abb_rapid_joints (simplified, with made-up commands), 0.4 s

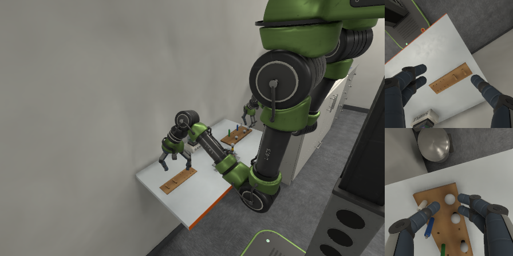R joints 27 7 91 13 -60 160, 531 -429 910, 0 0 -100, -99 17 0, 29, tips 0 -24 146, 12 23 146, -12 22 147. L joints 3 -2 128 -28 -96 -144, 449 293 1061, 0 0 -100, 64 77 0, 76, tips 0 47 145, 12 -46 147, -12 -46 147. Torso joints 748. Base. Camera -68 627 1611, 65 -56 -51, -69 -72 -9
T_ROB_R: MoveAbsJ [27.3,6.9,91.4,13.0,-60.2,159.9], v10, fine, tool0;
T_ROB_R: g_MoveTo 29.4;
T_ROB_R: Set_thumb [0.0,-23.8,145.6];
T_ROB_R: Set_index [11.5,23.1,146.4];
T_ROB_R: Set_middle [-11.5,22.5,146.5];
T_ROB_L: MoveAbsJ [3.3,-2.2,128.3,-27.9,-95.6,-143.9], v10, fine, tool0;
T_ROB_L: g_MoveTo 75.9;
T_ROB_L: Set_thumb [0.0,47.0,145.4];
T_ROB_L: Set_index [11.5,-45.6,146.7];
T_ROB_L: Set_middle [-11.5,-46.2,146.8];
Set_torso [748.1];
Set_base [0.0,0.0,0.0];

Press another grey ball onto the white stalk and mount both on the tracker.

T_ROB_R: MoveAbsJ [27.2,6.9,88.5,13.3,-57.4,159.3], v30, fine, tool0;
T_ROB_R: g_MoveTo 21.6;
T_ROB_R: Set_thumb [0.0,-19.3,145.6];
T_ROB_R: Set_index [11.5,18.6,146.4];
T_ROB_R: Set_middle [-11.5,18.0,146.5];
T_ROB_L: g_MoveTo 76.4;
T_ROB_L: Set_thumb [0.0,47.8,145.6];
T_ROB_L: Set_index [11.5,-46.3,146.7];
T_ROB_L: Set_middle [-11.5,-46.3,146.5];
Set_base [0.1,-0.1,0.0];
